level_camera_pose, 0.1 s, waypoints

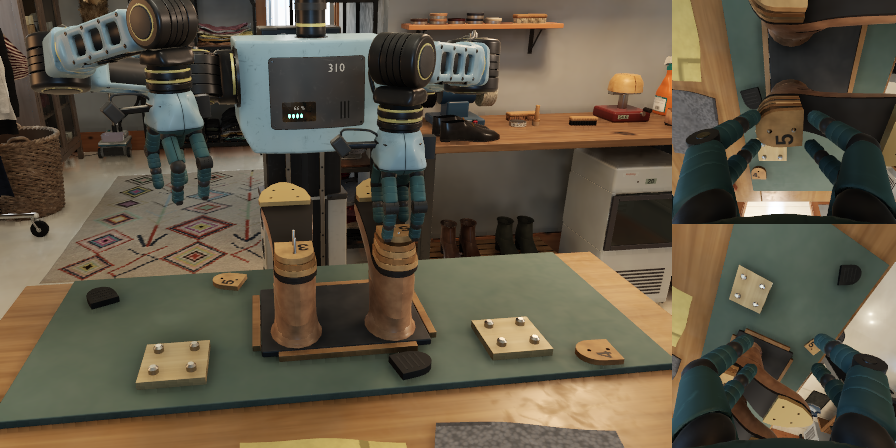R -223 258 794, 0 100 0, -57 0 82, 62, tips 19 -39 131, 19 39 131, -19 40 131, -19 -39 131. L 83 304 764, 0 100 0, -12 0 99, 48, tips 18 32 131, 19 -32 131, -19 -34 131, -19 32 131. Base. Camera 1383, 0 37 93, 100 0 0
R444564448500600500443500582062t500500500i500500500m500500500r500500500 L521576441500600500488500599048t500500500i500500500m500500500r500500500 B500500500

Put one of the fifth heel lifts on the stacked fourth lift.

R444564448500600500443500582063i500501500 L521568441500600501488500599053t500503500i500497500m500497500r500502500 B500499500
